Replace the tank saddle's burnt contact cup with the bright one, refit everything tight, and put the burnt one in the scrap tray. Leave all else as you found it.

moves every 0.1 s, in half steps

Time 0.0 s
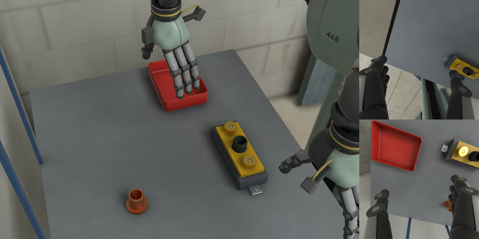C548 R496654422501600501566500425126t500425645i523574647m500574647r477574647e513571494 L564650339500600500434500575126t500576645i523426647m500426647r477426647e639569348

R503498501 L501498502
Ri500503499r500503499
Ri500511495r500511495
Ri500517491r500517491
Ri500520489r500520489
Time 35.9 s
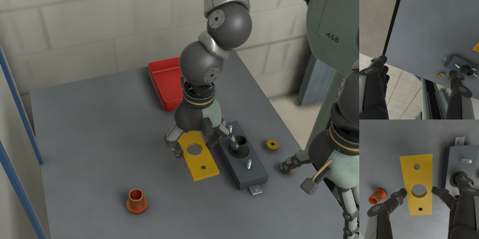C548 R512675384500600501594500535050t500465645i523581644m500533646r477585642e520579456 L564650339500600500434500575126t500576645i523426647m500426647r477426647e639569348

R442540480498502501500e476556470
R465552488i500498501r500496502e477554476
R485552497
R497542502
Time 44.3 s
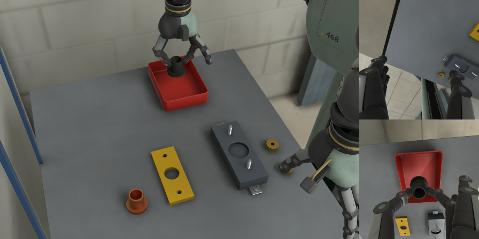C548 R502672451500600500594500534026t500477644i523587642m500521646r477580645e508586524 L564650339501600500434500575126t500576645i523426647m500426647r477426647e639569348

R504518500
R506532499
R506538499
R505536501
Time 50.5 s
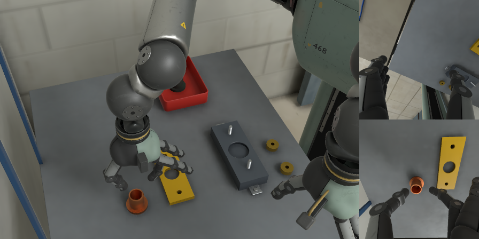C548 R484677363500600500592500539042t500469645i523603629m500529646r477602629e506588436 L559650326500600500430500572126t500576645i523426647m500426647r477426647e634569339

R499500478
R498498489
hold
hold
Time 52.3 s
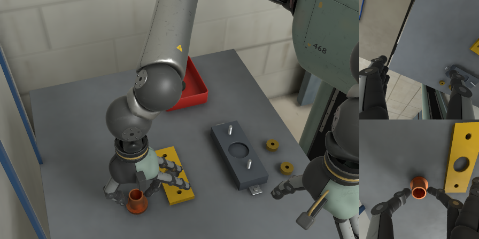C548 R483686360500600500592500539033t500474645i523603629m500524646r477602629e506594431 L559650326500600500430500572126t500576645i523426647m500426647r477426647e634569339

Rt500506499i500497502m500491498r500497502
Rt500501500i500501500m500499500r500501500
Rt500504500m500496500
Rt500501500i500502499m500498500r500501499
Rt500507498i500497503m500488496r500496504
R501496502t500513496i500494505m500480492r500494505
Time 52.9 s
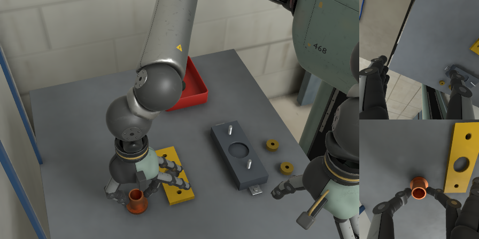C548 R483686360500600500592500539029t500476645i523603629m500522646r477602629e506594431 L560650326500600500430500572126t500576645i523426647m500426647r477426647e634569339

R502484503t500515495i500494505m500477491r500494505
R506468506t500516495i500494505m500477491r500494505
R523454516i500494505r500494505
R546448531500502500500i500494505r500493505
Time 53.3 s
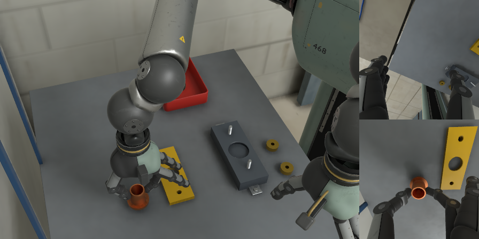C548 R485681361500600500592500539025t500477645i523596635m500520646r477595635e506591434 L559650326501600500430500572126t500576645i523426647m500426647r477426647e634569339

R568458546i500493505r500493505e491458544
R583472556500502500500e486464552
R591480560r500495503e484474549
R593482559502502499500i500497501e488480544
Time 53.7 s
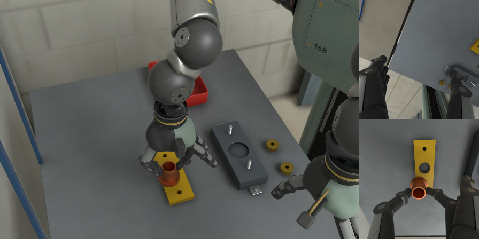C548 R502674372499600500593501538025t500477645i523589640m500520646r477588640e503583446 L560650326500600500430500572126t500576645i523426647m500426647r477426647e634568339

R593480559e492482537
R593480559502502499500i500497502r500497502e494486534
R590480559i500494503r500497501e496486528
R586482556501502497500e499486522
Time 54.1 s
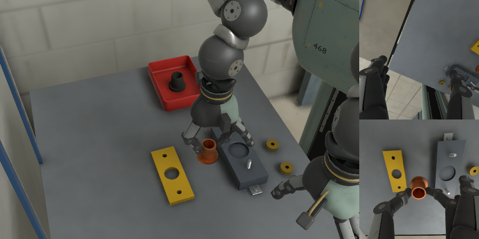C548 R522670384499600500593501536025t500477645i523586642m500520646r477584643e502579454 L560650326500600500430500572126t500576645i523426647m500426647r477426647e634569339

R579488551i500497502e502490515
R569498543502502499500i500497501r500497501e501496506
R549514529r500495502e497506495
R529530518499502498500i500499500e493514488
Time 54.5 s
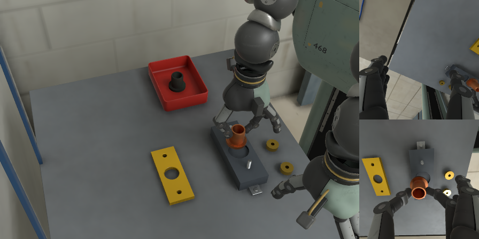C548 R537670393499600500594501535025t500477645i523580644m500520646r477581644e502577456 L560650326500600500430500572126t500576645i523426647m500426647r477426647e634569339

R514532508i500498501
R505524504
R502512503
hold
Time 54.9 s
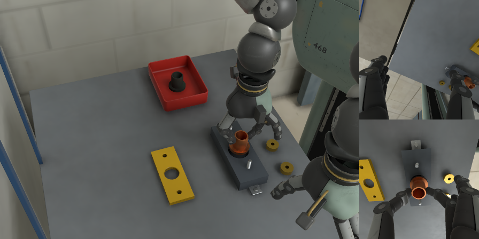C548 R539676394500600500594500534025t500477645i523578645m500520646r477578645e500580454 L559650326501600500430500572126t500576645i523426647m500426647r477426647e634568339

hold
R500502500
R500506500
R500508500
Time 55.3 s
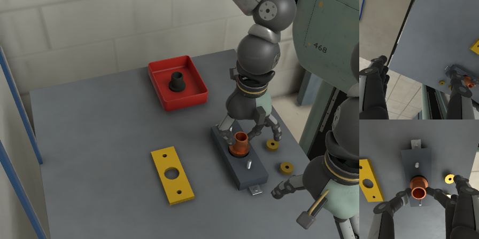C548 R539677393500600500594500534025t500477645i523578645m500520646r477578645e500581453 L560650326500600500430500572126t500576645i523426647m500426647r477426647e634568339

R501508502
R501508502
R501508502
R501504502
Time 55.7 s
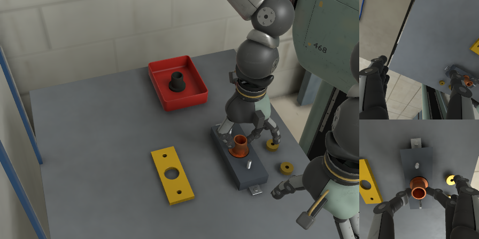C548 R539680393500600500594500534025t500477645i523578645m500520646r477578645e500582452 L559650326500600500430500572126t500576645i523426647m500426647r477426647e634568339

hold
R502498503
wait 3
Rt500508498m500488496
Rt500500501m500499500
Rt500499500m500501500
hold
R499498503t500499499m500500499
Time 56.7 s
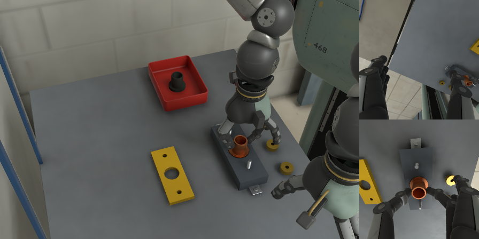C548 R539680393500600500594500534029t500475645i523578645m500522646r477578645e500582452 L560650326500600500430500572126t500576645i523426647m500426647r477426647e634568339

R501494502m500501500
R501480502t500495500i500502499m500505500r500502499
R498468501t500494500i500513493m500507500r500512494
R484458496t500495500i500515491m500506500r500517491
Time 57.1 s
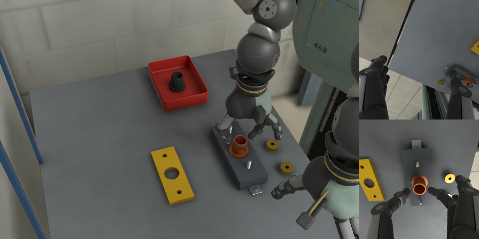C548 R538675393500600500594500534038t500471645i523584642m500527646r477584642e500581454 L560650326500600500430500572126t500576645i523426647m500426647r477426647e634568339

R465458488t500499500i500515491m500502500
R439480478t500497500i500513491m500503500r500513491
R415506469t500494500i500511492m500506500e496508500
R405520465t500490500i500507494m500509500
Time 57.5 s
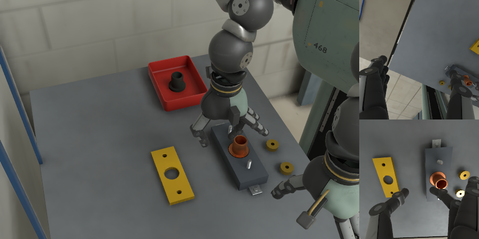C548 R523673387501600500594499534046t500468645i523600632m500531646r477599633e500580457 L559650326500600500430500572126t500576645i523426647m500426647r477426647e634569339

R408522466t500489500m500511500r500504496
R418520471t500491500i500502498r500503497
R429518474i500504497r500503497
R446522478499500503500r500503498
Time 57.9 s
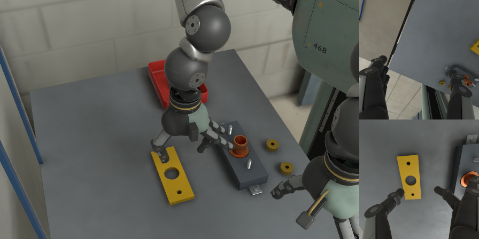C548 R505677381501600500594499534064t500458645i523601631m500540646r477599632e498584454 L559650326500600500430500572126t500576645i523426647m500426647r477426647e634569339

R461526485i500503497
R477526493i500501499r500503497
R490522499
R498512501
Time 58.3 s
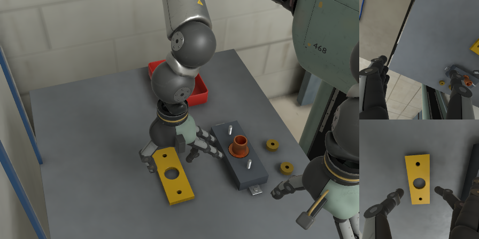C548 R501683379500600500594500534065t500458645i523603629m500541646r477602630e497588451 L559650326500600500430500572126t500576645i523426647m500426647r477426647e634569339

hold
R501498502500500500500
hold
R501500502
R502510503
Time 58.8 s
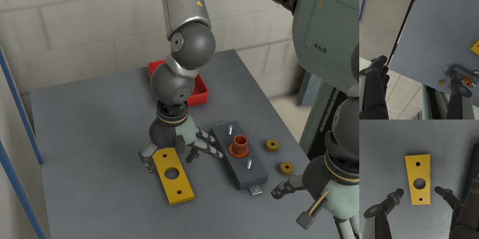C548 R500684379500600500594500534066t500458645i523603629m500541646r477603629e496588451 L559650326500600500430500572126t500576645i523426647m500426647r477426647e634569339

R504520502e499508491
R502528503e498512489
R502532503t500502500m500498500e495516491
R501526502t500505500m500495500
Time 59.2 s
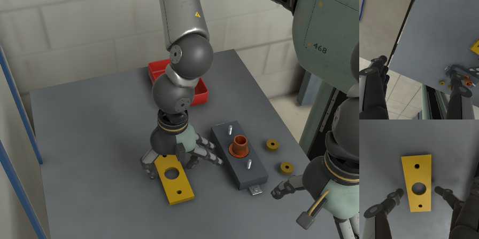C548 R501690380500600500594500534065t500458645i523603629m500540646r477603629e496590450 L559650326500600500430500572126t500576645i523426647m500426647r477426647e634569339

R501516502
R502508503t500505500m500495500
Rt500505500m500495500
R501500502t500505500
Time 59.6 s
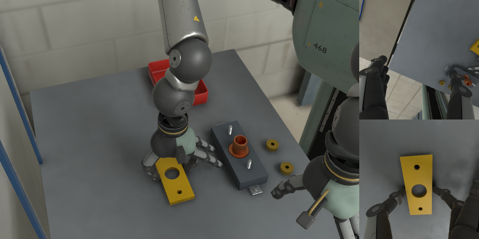C548 R501692380500600500594500534055t500463645i523603629m500535646r477603629e495591450 L560650326500600500430500572126t500576645i523426647m500426647r477426647e634569339

Rt500505500m500495500
Rt500506499i500498502m500490499r500498502
Rt500513497i500494505m500479495r500494505
R501498502t500519495m500470491
R501486502i500494505r500494505
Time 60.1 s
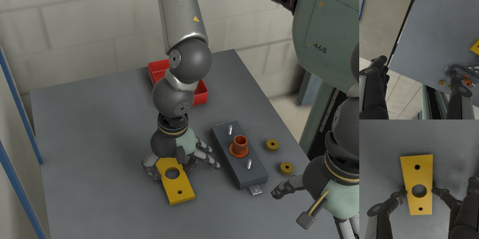C548 R501692380500600500594500534050t500465645i523598633m500533646r477598633e495592450 L559650326500600500430500572126t500576645i523426647m500426647r477426647e634569339

R501472502t500520495i500494505m500469491r500494505
R501452502i500494505m500470491r500493505
R506436503i500493505r500493505
R525430511r500493504
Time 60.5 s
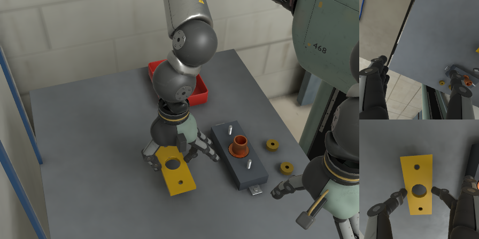C548 R501682380500600500594500534050t500465645i523592638m500533646r477591638e497587452 L559650326500600500430500572126t500576645i523426647m500426647r477426647e634569339

R546438519r500493504
R567458528i500497502r500493504
R584484532i500496502r500493504e508482509
R585496534
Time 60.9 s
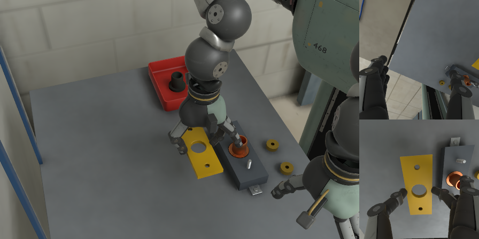C548 R517674386500600500594500534050t500465645i523587641m500533646r477583643e499581456 L559650326500600500430500572126t500576645i523426647m500426647r477426647e634568339

R581498532
R573498529i500496502r500497501
R563496525
R552496521i500495502
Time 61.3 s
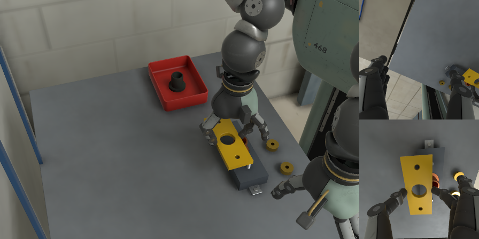C548 R532673391499600500594501534050t500465645i523583643m500533646r477579645e500580456 L559650326500600500430500572126t500576645i523426647m500426647r477426647e634568339

R542498517r500499500
R533498513i500497501
R522498510i500497501e505496497
R511498507e504496500
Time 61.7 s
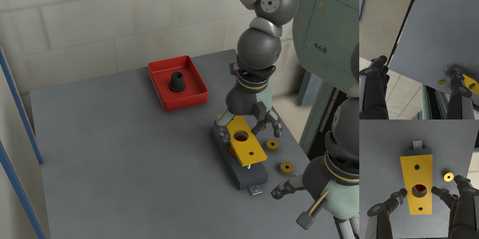C548 R538673393500600500594500534050t500465645i523579644m500533646r477578645e501579455 L559650326500600500430500572126t500576645i523426647m500426647r477426647e634569339

hold
R501498502
hold
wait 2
R501508502
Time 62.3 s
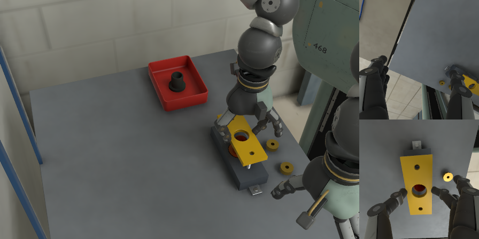C548 R538673393500600500594500534050t500465645i523578645m500533646r477578645e501579455 L559650326500600500430500572126t500576645i523426647m500426647r477426647e634569339

R501518502
R501524502
R501526502
R501526502
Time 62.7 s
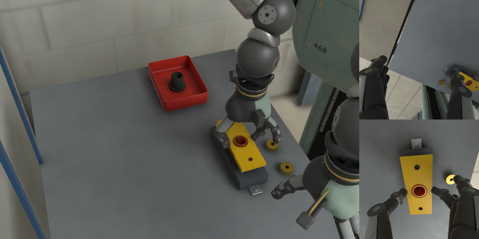C548 R538678393500600500594500534050t500465645i523578645m500533646r477578645e500582453 L559650326500600500430500572126t500576645i523426647m500426647r477426647e634569339

R502524503
R502522503
R501518502
R500510500
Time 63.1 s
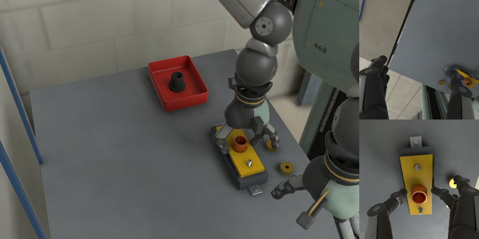C548 R539683393500600500594500534050t500465645i523578645m500533646r477578645e499584451 L559650326500600500430500572126t500576645i523426647m500426647r477426647e634569339

R501504502
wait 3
Rt500510498m500484497
Rt500499500m500499500
Rm500501500
R501498502
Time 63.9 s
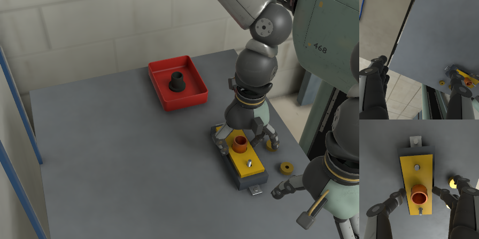C548 R539684393500600500594500534054t500464645i523578645m500535646r477578645e499585450 L560650326500600500430500572126t500576645i523426647m500426647r477426647e634569339

Rt500499500
R501494502i500502499m500501500r500502499
R501484502t500495500i500503499m500504500r500503499
R502472503500498500500t500493500i500514493m500507500r500512494
R508460507500488500500t500495500i500517491m500506500r500514492e513474514
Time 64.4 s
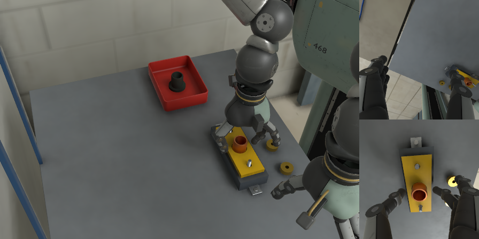C548 R539681393500600500594500535060t500460645i523582643m500538646r477582643e499583452 L559650326500600500430500572126t500576645i523426647m500426647r477426647e634569339

R518456508500476500500t500502500i500521486m500498500r500521486
R534466515500470500500t500508500m500492500
R549480520500468500500t500512500m500488500
R555492523500466500500t500501500m500499500
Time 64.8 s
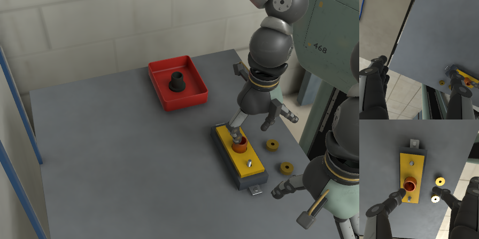C548 R546674396500600500584500554053t500464645i523601630m500534646r477602630e503578453 L560650326500600500430500572126t500576645i523426647m500426647r477426647e634569339

R557502522500466500500t500506499i500500499m500491499r500499500
R554512522500468500500t500501500i500501499m500499500r500500499
R549520520500468500500t500505500m500496500r500501499
R534528515500466500500t500504501i500501499m500497501e511504475
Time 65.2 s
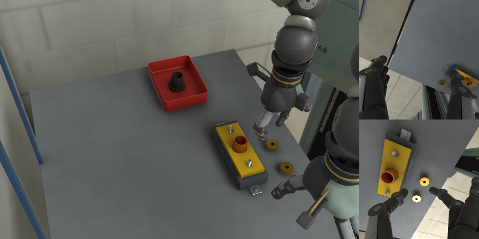C548 R557676400500600500568500573045t500467645i523603629m500530646r477601630e506577448 L560650326500600500430500572126t500576645i523426647m500426647r477426647e634569339

R519534510500466500500t500504499i500499501m500493499r500500501e507508477
R507530505500468500500t500512497i500495504m500481495r500494505e502510483
R504522502500470500500t500501500i500501500m500499500r500499500
R501510502500482500500i500501499r500501499
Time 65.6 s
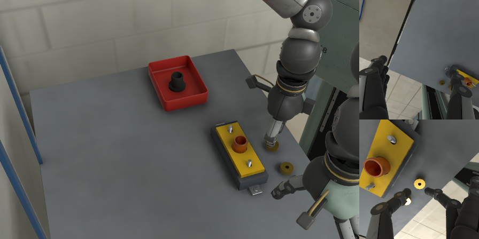C548 R560682401500600500548500588025t500475643i523600631m500518644r477598634e508578444 L559650326500600500430500572126t500576645i523426647m500426647r477426647e634569339

Rm500509503r500502498
R499498503t500498501
R499498503500500500500r500504496
Rr500503498
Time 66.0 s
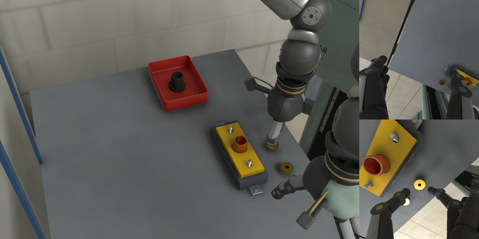C548 R560683401500600500546500589037t500472645i523602629m500526647r477597634e507579444 L560650326500600500430500572126t500576645i523426647m500426647r477426647e634569339

R501500502
R502510503r500504496
R500520504r500504496
R500528504r500503497
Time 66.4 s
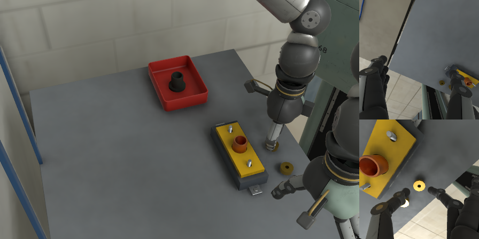C548 R560685401500600500546500589037t500471645i523602629m500526647r477600631e507580443 L560650326500600500430500572126t500576645i523426647m500426647r477426647e634569339

R500530504
R502526503
R501518502t500502500m500498500
R501508502t500505500m500495500
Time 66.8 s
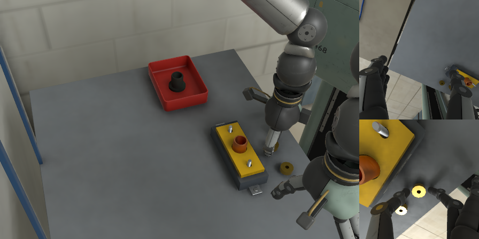C548 R560690401500600500546500589037t500471645i523602629m500526647r477602629e507583440 L559650326500600500430500572126t500576645i523426647m500426647r477426647e634569339

hold
Rt500505500m500495500
Rt500505500m500495500
Rt500501500m500498500
Rt500505498i500498502m500491497r500498502
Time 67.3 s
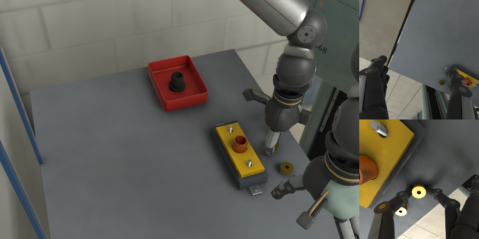C548 R560691401500600500546500589026t500477645i523602629m500521647r477602629e507584439 L560650326500600500430500572126t500576645i523426647m500426647r477426647e634569339

R499498503500498500500t500511496i500494505m500483493r500495504
R499486503500496500500t500516494m500476490r500494505
R497470502500494500500i500494505m500478491r500494505
R487454505500490500500i500494505m500478491r500494505
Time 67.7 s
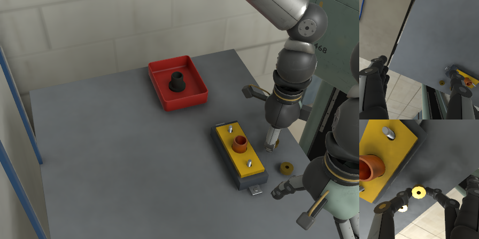C548 R559688401500600500543500590022t500479644i523597634m500518646r477597634e507582441 L559650326500600500430500572126t500576645i523426647m500426647r477426647e634569339

R472442507500488500500t500515495i500493505r500493505
R450444510500488500500i500493505r500493505e482472568
R431452513500486500500i500493504r500493504
R428460512500486500500i500493504r500493504
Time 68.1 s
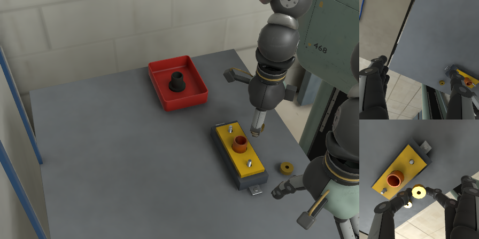C548 R547676403500600500533500595022t500479644i523588640m500518646r477588640e503576456 L560650326500600500430500572126t500576645i523426647m500426647r477426647e634569339

R437466511500486500500i500494504r500493504
R448472510500486500500i500493504r500493504
R458478508499486503500r500493503
R469484506501486502500i500498501
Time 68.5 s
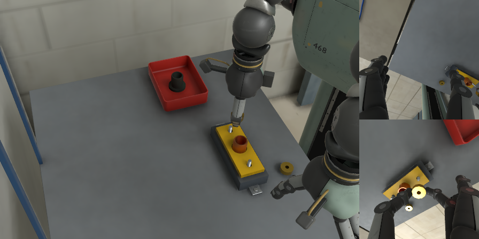C548 R536671405500600500522500598022t500479644i523581644m500518646r477580644e499576467 L559650326500600500430500572126t500576645i523426647m500426647r477426647e634569339

R481488504500488500500i500499500r500496502
R489492502500492500500
hold
Ri500498501
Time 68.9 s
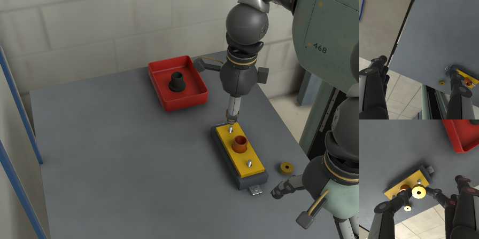C548 R534669405501600500517500599022t500479644i523581644m500518646r477578645e499576469 L559650326500600500430500572126t500576645i523426647m500426647r477426647e634569339

hold
hold
hold
R502510503
R504522502
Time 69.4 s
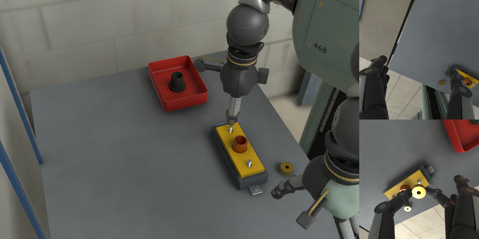C548 R534670406500600500517500598022t500479644i523579645m500518646r477577646e499576469 L559650326500600500430500572126t500576645i523426647m500426647r477426647e634569339

R504530502
R501530502e496510486
R501524502
R502514503498500501500
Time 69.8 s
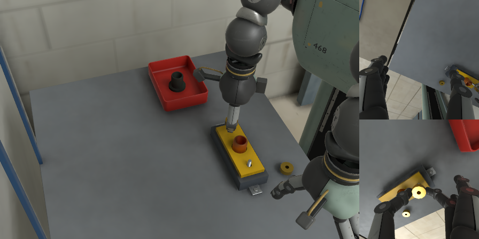C548 R534676406500600500517500598022t500479644i523579645m500518646r477577646e498578466 L559650326500600500430500572126t500576645i523426647m500426647r477426647e634569339

R502510503
R501508502
hold
hold
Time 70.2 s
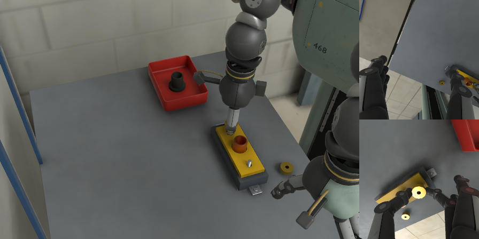C548 R534679406500600500517500598022t500479644i523579645m500518646r477577646e497579465 L559650326500600500430500572126t500576645i523426647m500426647r477426647e634569339

hold
R503506501t500520492i500499500m500471487
R501512502500508500500t500521491m500470485
R501508502500546500500m500469485
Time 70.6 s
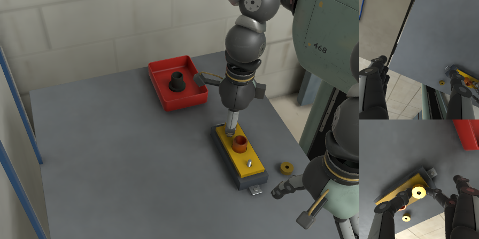C548 R534680406500600500524500597021t500479644i523578645m500518646r477577646e497580465 L559650326500600500430500572126t500576645i523426647m500426647r477426647e634569339

R501502502500588500500e495508496
R501500502499606498500
R501500502499610498500t500515494m500477490
R501500502499612498500t500505499m500492498e494510497
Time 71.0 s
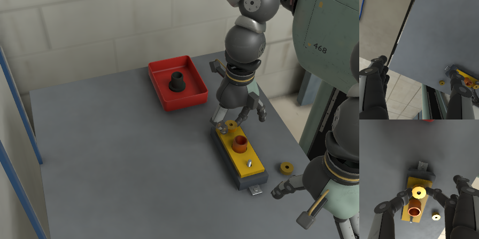C548 R534680406500600500580500560021t500479644i523578645m500518646r477577646e495582464 L560650326500600500430500572126t500576645i523426647m500426647r477426647e634569339

R502500503500602500500t500499500m500500501
R504500502500564500500m500501500
R506500503t500499500
R513498499m500501499
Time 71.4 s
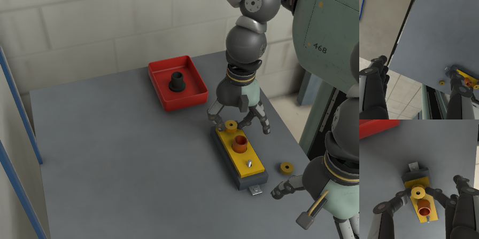C548 R535680406500600500599500515026t500476645i523578645m500520646r477577646e495583464 L559650326500600500430500572126t500576645i523426647m500426647r477426647e634569339

R520496498t500498500m500503500
R522496517t500498499m500504500
R524498537
R533500541t500505498
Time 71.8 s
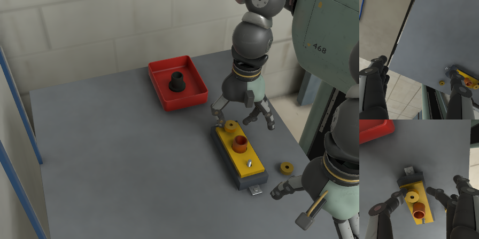C548 R538680410500600500599500515040t500466646i523578645m500523646r477577646e495583464 L559650326501600500430500572126t500576645i523426647m500426647r477426647e634569339

R542500529t500509498
R543498503t500511497e515490475
R535498477t500510498e520490463
R515498459t500507498
